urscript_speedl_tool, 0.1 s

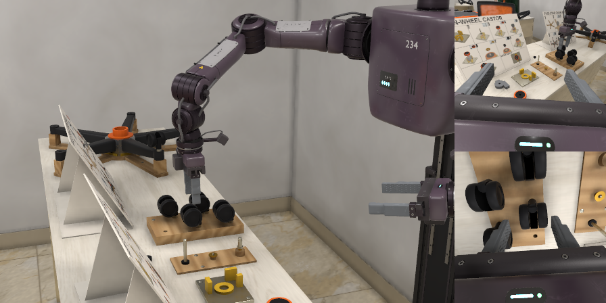R -92 616 1529, 3 100 1, 30 0 -95, 63. L 295 455 1110, -90 15 41, 42 2 91, 110. Base. Camera 735, 0 31 95, 100 0 0

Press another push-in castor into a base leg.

speedl(in_tool([0.003, 0.010, 0.118, 0.04, -0.01, -0.03]), a=5) # right
rq_move(108) # right
speedl(in_tool([0.000, 0.000, 0.000, 0.00, 0.00, 0.00]), a=5) # left
rq_move(0) # left
set_base([0.000, 0.000, 0.00])
